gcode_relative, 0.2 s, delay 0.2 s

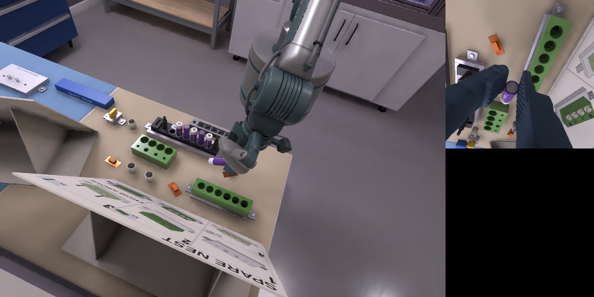R 618 -105 118, -2 -17 -99, 99 -10 0, 17. Base. Camera 950 -111 605, -61 -5 -79, -26 95 14

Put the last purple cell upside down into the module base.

G91 G1 X-15.7 Y-26.3 Z11.9 A7.5 B-0.8 C0.0 S11.0
